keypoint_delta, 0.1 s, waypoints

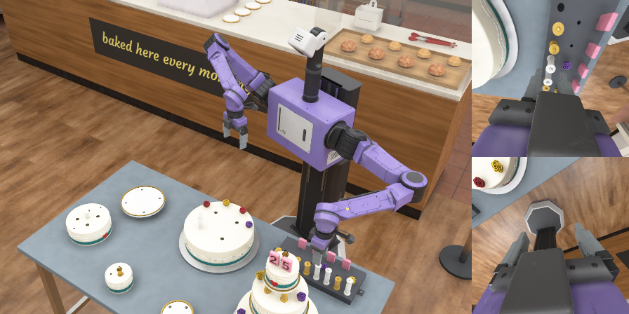R 4 1197 1635, 0 100 0, -63 0 77, 94. L 302 1341 1140, -1 100 0, 55 0 83, 35. Base. Camera 2202, 0 62 79, 100 -1 0

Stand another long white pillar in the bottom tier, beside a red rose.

R500500500 L500519501501501497500500498 B500500500
